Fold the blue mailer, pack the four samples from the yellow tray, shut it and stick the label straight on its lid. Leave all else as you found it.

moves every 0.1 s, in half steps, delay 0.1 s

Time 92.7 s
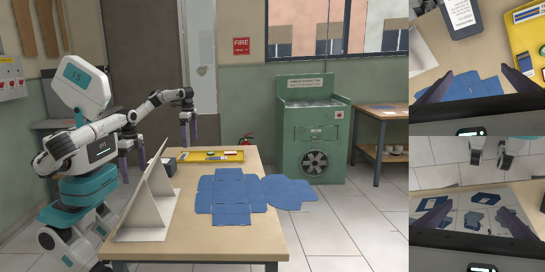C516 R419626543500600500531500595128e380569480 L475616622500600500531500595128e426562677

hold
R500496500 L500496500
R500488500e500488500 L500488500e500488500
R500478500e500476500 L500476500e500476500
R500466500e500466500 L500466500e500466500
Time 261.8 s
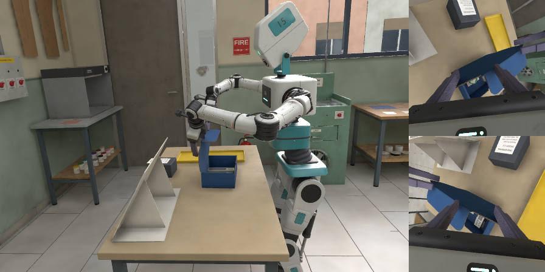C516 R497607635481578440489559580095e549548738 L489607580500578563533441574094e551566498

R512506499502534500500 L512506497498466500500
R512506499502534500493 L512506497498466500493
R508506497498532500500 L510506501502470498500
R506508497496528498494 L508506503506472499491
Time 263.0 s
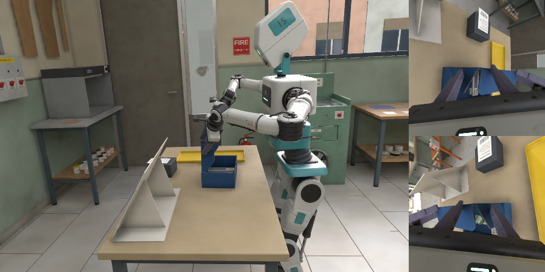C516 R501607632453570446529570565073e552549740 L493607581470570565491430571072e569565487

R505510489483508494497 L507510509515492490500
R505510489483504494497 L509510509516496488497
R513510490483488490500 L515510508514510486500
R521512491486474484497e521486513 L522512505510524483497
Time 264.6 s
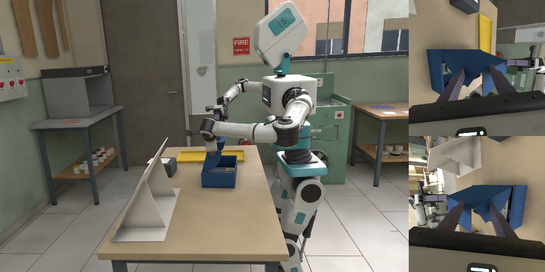C516 R510609629480556420524582552068e561556746 L503609582503556583492418556067e567570489

R500502500 L500502500
hold
R502504500 L502504500
R502508498502498498500 L506508501498502500500
R511512495500492498500 L514512500498508498500
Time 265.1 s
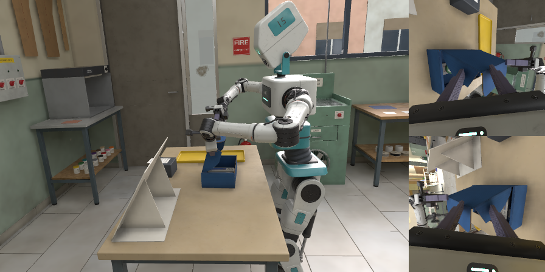C516 R511609629480556420524582552068e561556746 L503609582503557582492418557066e567570489

R521518494499486496500 L525518497500516496500
R527522493500480496503 L531522498500520496503
R529524493502478498500 L533524496498522498500
R529526493502480498500 L533526496496522500504
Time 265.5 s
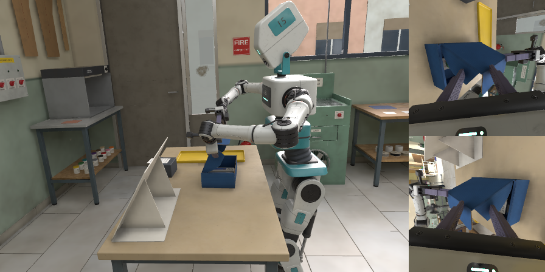C516 R516612628490556418518582554068e560559746 L509612581513556582497418557067e566571490

R527528495502480498500 L529528495496520500500
R525528497504484499503 L527528495496516500505
R524524499502492500500 L525524495498510500500
R524520499 L525522495
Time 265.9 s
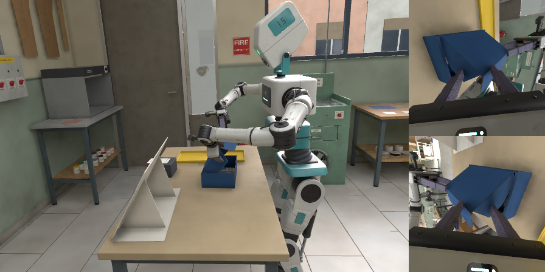C516 R522617627502557418512582557073e559562745 L515617580524557578505419558072e564573491

R522520501 L523520493
R522520501 L521520493
R520524502 L521524493
R516520502 L515520492
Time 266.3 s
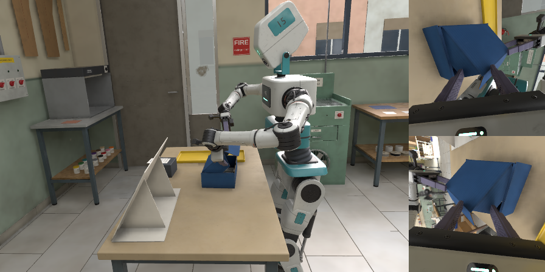C516 R527621627501557418511582557073e561563746 L520621578525557578505419558072e568573489

R508512501 L507512495
hold
hold
hold
R502490514
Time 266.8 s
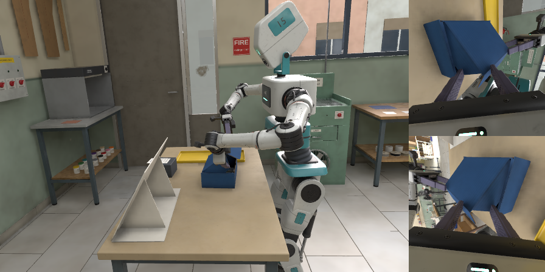C516 R528623627501557418511582557073e562564747 L521623577525557578505419558072e569573489

R503478527502498500522
R504462535505490511500 L500500500
R506450533509480521500
R504446521518468534500
